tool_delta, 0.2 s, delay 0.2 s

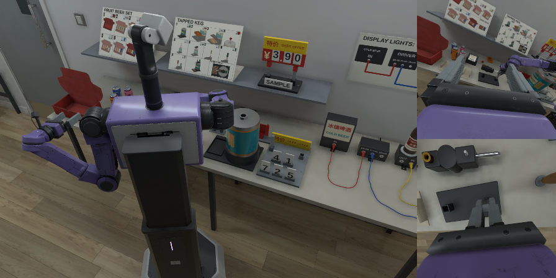R -282 1101 1382, 11 94 33, 94 0 -33, 15. L -660 822 1114, 39 7 92, 91 -20 -37, 94. Base. Camera 1977, -3 66 75, 100 4 0

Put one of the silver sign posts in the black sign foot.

R500501502500500500517 L500500501 B500500500
